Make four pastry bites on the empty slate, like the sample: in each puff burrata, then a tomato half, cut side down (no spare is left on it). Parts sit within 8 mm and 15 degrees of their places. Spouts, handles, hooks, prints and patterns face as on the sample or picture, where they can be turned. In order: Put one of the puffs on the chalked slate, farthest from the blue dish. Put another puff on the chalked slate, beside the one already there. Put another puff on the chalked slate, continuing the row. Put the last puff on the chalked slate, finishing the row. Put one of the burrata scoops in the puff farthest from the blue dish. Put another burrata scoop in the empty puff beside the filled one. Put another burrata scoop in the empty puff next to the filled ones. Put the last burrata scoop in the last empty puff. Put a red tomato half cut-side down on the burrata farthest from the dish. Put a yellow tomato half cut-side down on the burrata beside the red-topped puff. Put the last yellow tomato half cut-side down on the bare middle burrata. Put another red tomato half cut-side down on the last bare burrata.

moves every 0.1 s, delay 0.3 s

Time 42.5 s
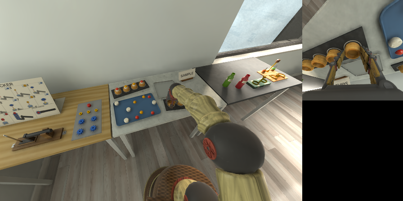C550 R545668392509591540402500522059e549560270

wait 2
R501493499
R500487499500500501477
R494477499499499501500
R486472500497498500500
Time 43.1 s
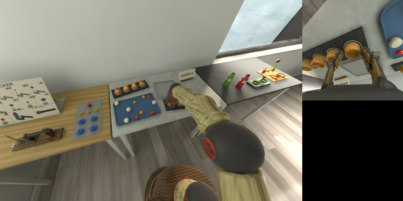C550 R545668392509591540402500522067e549560270

R472475502493496501500
R461484504488493502500
R458492505485492502500
R460497504484491502500
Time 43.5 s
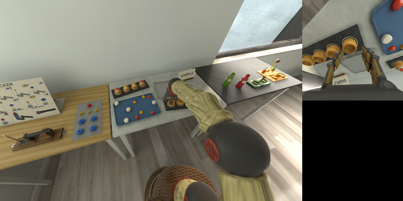C550 R540658392508592538402500520066e548558269

R461500503484491502500
R461503503485492502500
R464510503488493502500e484519539
R470515502491495502500e486520533
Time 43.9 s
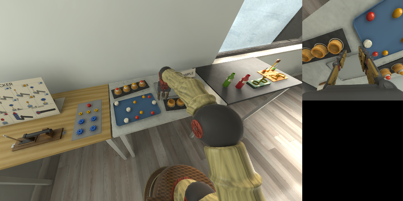C550 R523656394503598517400502508044e544558281

R482514500495497502500e491516522
R493510499e496509512
R500505498500500501500e498506507
Re499504506
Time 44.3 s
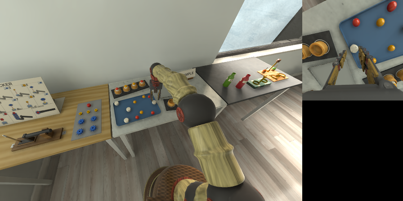C550 R509660395501600501400501499044e537563295

hold
R501499499
R501500499
R502504499
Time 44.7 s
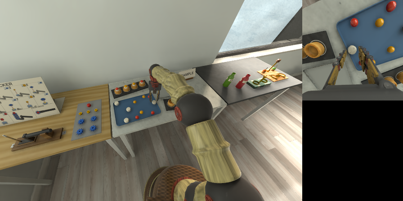C550 R508662395500600500400500498044e536565298

R502509500
R502511500
R501510500500500500483
R501506499
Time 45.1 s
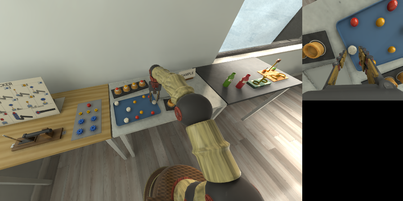C550 R508664395500600500400500498044e536565298

hold
hold
hold
hold
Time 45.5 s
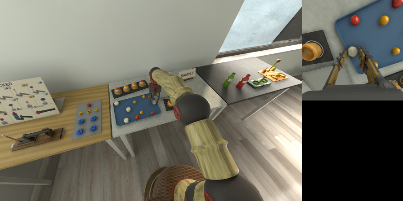C550 R508668395500600500400500498043e536567299

hold
hold
hold
R501493499
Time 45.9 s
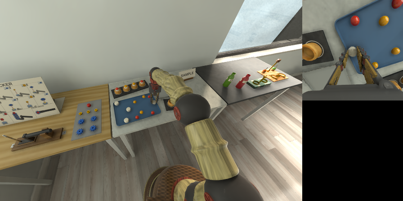C550 R508668395500600500400500498030e536567299

R501486499
R504475499
R510468499
R524466500500501500500
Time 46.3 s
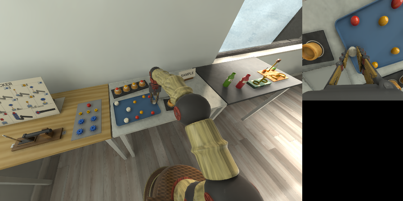C550 R508667395500600500400500498029e536567299

R538471502500502500500
R547482503500502500500
R551491503500502500500
R553496503500503499500
